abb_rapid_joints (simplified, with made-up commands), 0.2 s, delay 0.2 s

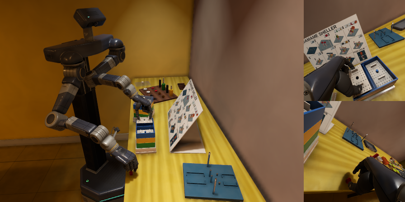R joints 74 49 -77 75 58 -46 -15, 563 -406 39, 14 2 -99, 98 12 14, 15, tips 15 25 124, 15 68 125, 6 43 74, -10 40 66, -21 39 60. L joints -88 73 78 76 -89 -62 54, 495 -134 171, 12 -22 -97, -86 -52 1, 33, tips 15 -14 124, 15 -79 125, 6 -45 63, -11 -43 56, -22 -42 51. Torso joints 657. Base. Camera 998 -1000 795, -41 79 -46, 89 45 -2
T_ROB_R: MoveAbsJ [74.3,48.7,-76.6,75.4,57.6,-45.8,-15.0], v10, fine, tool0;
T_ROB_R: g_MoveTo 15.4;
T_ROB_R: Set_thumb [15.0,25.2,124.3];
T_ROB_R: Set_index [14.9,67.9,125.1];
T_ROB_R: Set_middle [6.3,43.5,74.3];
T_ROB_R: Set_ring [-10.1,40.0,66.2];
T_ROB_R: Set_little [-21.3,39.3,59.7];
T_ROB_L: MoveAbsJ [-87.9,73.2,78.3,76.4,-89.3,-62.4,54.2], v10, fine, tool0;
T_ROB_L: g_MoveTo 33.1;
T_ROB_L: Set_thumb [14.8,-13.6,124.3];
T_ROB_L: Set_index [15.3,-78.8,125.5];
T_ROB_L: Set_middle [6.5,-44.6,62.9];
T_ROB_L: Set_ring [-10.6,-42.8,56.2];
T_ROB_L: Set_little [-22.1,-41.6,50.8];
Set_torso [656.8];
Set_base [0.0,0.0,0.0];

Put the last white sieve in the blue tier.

T_ROB_R: g_MoveTo 15.3;
T_ROB_R: Set_thumb [15.2,24.6,123.9];
T_ROB_R: Set_index [14.7,68.2,125.2];
T_ROB_R: Set_middle [6.0,43.6,74.4];
T_ROB_R: Set_ring [-10.2,40.0,66.2];
T_ROB_R: Set_little [-20.6,39.5,59.9];
T_ROB_L: MoveAbsJ [-88.0,70.5,78.7,75.3,-88.8,-61.2,56.6], v80, fine, tool0;
T_ROB_L: g_MoveTo 18.1;
T_ROB_L: Set_thumb [15.7,-25.7,123.2];
T_ROB_L: Set_index [16.3,-66.5,123.5];
T_ROB_L: Set_middle [6.5,-44.6,62.8];
T_ROB_L: Set_ring [-10.8,-43.0,56.1];
T_ROB_L: Set_little [-21.5,-41.8,51.5];
Set_base [-0.1,-0.3,0.0];
